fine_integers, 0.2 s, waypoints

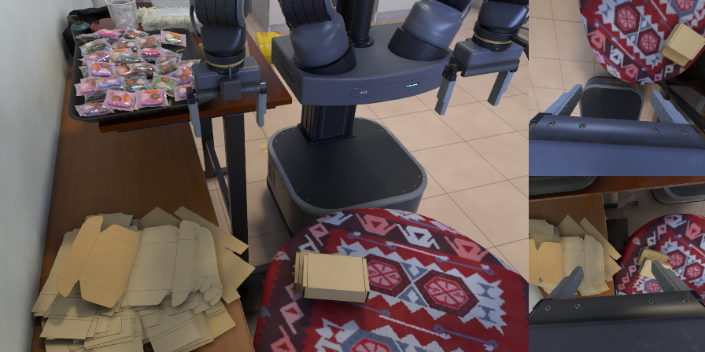R 359 -466 712, 0 0 -100, 0 100 0, 110. L 445 -12 733, 0 0 -100, 0 -100 0, 110. Camera 1001 -589 1155, -72 22 -66, 28 96 0
35851,-46605,71194,-1,-31406,-15,11000,44522,-1158,73316,-31406,0,16,11000

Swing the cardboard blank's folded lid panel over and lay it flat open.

35827,-46646,71191,-1,-31406,-15,11000,44501,-1202,73349,-31406,0,16,11000
